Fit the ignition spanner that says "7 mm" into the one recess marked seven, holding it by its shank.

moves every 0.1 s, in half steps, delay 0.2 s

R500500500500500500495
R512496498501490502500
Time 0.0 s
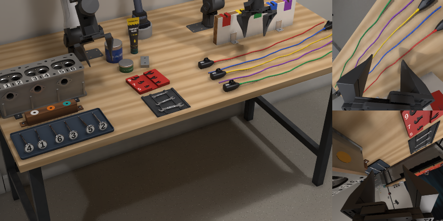C536 R447749653528582450596477516075 L586751709512591461414529541075

R532490495502476506493
R553486488503458511500
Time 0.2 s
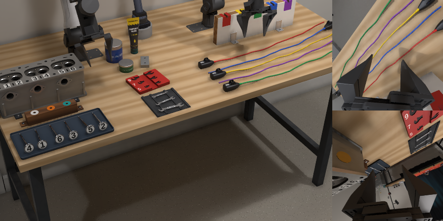C536 R448749653528582451596477516070 L586751709512591461414529541075

R567484486502444514495
R569490488503436516500
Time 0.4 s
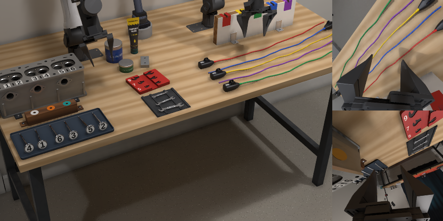C536 R451748652530584454595480525064 L586751709512591461414529541075

R566498491503434516494
R562506492502434514500
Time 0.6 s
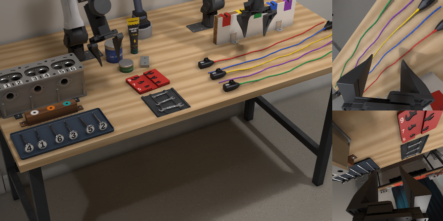C536 R457747651534585460589485543059 L586751709512591461414529541075

R560510492502434512495
R558510493502434508500
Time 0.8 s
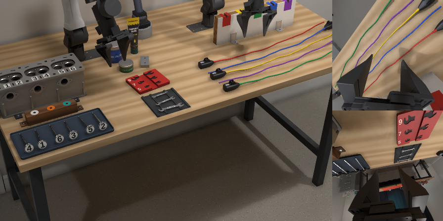C536 R463747649537587468578489562053 L586751709512591461414529541075

R560510492502432506495
R560512492501434504500
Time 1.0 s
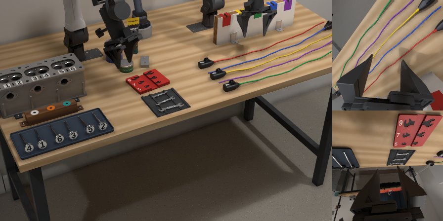C536 R469748648539589477563492577048 L586751709512591461414529541075

R558516493499434504494
R557522494501434502500
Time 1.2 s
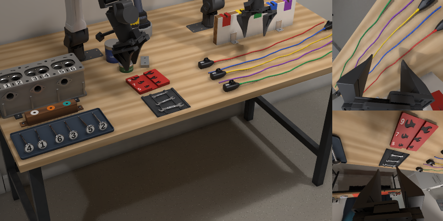C536 R474749647542590486544493589043 L586751709512591461414529541075

R558524493500434500495
R557528494501436498500
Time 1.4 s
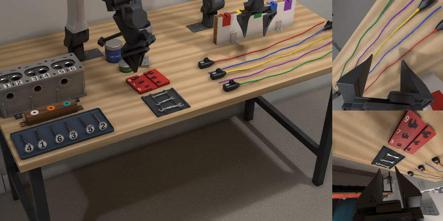C536 R480750646543590494524495597037 L586751709512591461414529541075

R555530496501436496494
R555534494500438492500
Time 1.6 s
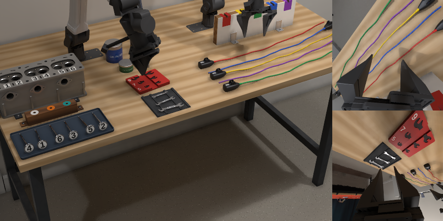C536 R485752645543590503502495600032 L586751709512591461414529541075

R555536494502438491495
R551538495502442491500
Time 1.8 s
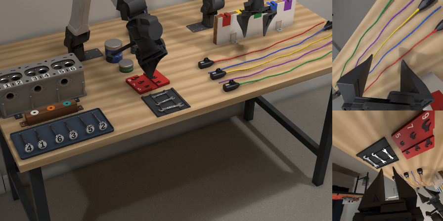C536 R490755644543589512480496598026 L586751709512591461414529541075

R549542496501448489500
R541540498502464491500
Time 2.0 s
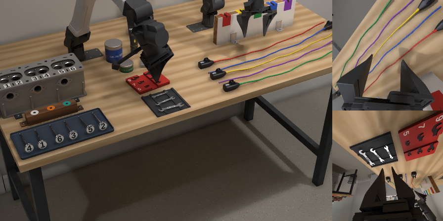C536 R495758643542588520461497592021 L586751709512591461414529541075

R534536496500480494500
R524530497501492498500
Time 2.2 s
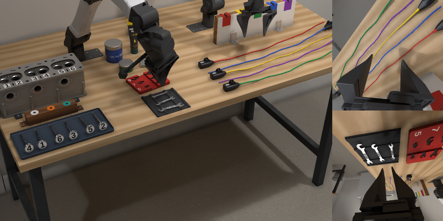C536 R499762642542587527447500585021 L586751709512591461414529541075

R513526502504498501500
R507520504
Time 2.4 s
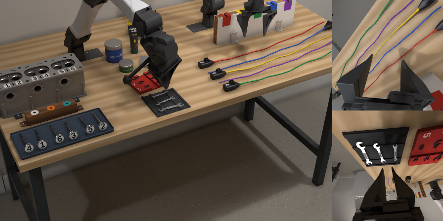C536 R501765642541587528443500582021 L586751709512591461414529541075

hold
hold
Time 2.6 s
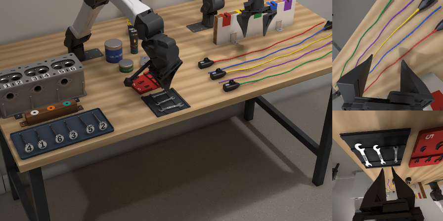C536 R502767642541587529443499582021 L586751709512591461414529541075

hold
R502518491506500498500
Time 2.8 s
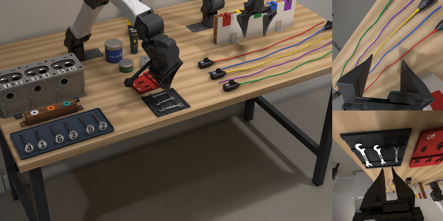C536 R502767642541587529443500582021 L586751709512591461414529541075

R499528477510502497500
R501542477510502497500
R501550481508502498500
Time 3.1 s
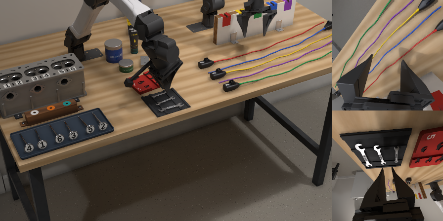C536 R501767641541586529443499582021 L586751709512591461414529541075

R501544489506500498500
R500534494
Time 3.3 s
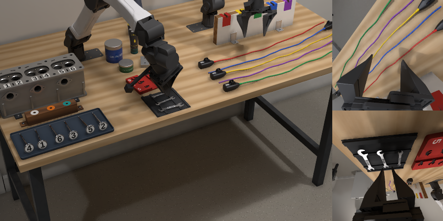C536 R502771639542585532444497583021 L586751709512591461414529541075

R499526498
hold
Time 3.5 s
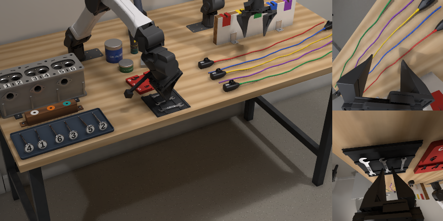C536 R502774638542585533444496583021 L586751709512591461414529541075

R499520502
hold
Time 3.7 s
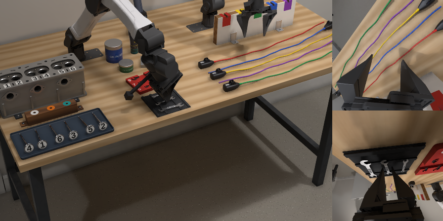C536 R502775637542584533444496583021 L586751709512591461414529541075

hold
R499518502504500501479
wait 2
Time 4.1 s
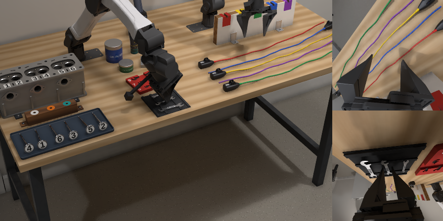C536 R502776637542584532444497583021 L586751709512591461414529541075

hold
R501502504502500499500
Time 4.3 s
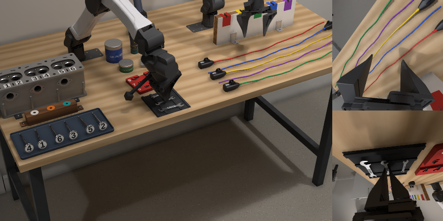C536 R502776638542584533444496583006 L586751709512591461414529541075

R507470508497498497500
R498444521
R484428544497500497500
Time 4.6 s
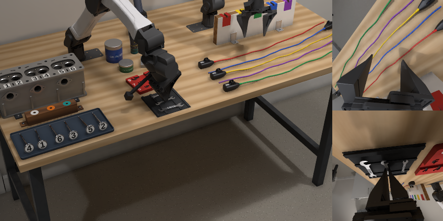C536 R502775638542584533444496583005 L586751709512591461414529541075

R471430565497502497500
R463446580
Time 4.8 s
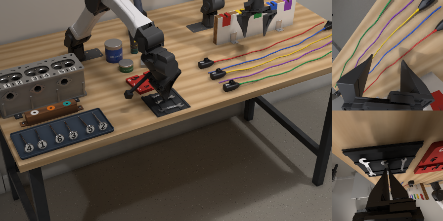C536 R502773639542584533443496582005 L586751709512591461414529541075

R458472584495502497500
R453494587
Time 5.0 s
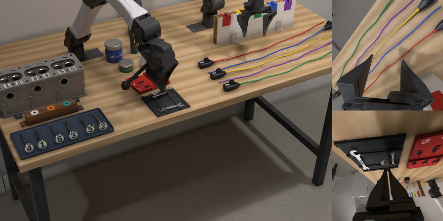C536 R499767645543584533444497583005 L586751709512591461414529541075

R455512580498504501500
R464522567
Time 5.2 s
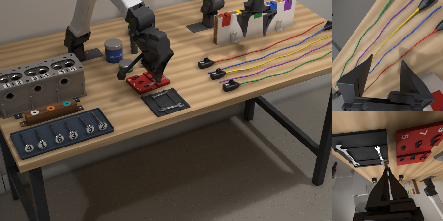C536 R495764653544584531444498583005 L586751709512591461414529541075

R473528550
R484524530
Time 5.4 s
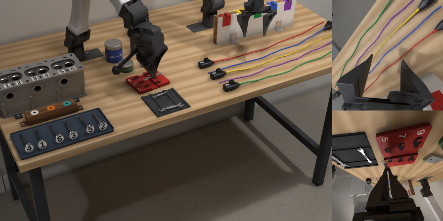C536 R490765662544584531444498583005 L586751709512591461414529541075

R491522513
R493520506501500502500
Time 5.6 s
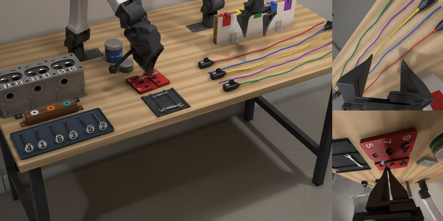C536 R487768667544584531445497583005 L586751709512591461414529541075

R497514503
R499510502
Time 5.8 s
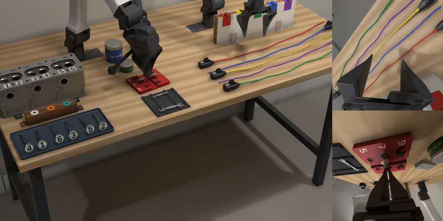C536 R486771669544584531445497583005 L586751709512591461414529541075

hold
hold
hold
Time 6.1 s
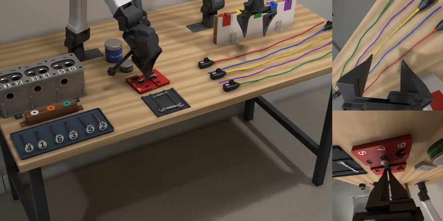C536 R486772669544584532445497583005 L586751709512591461414529541075

R497512497
R497514490
R498514492
R500512492
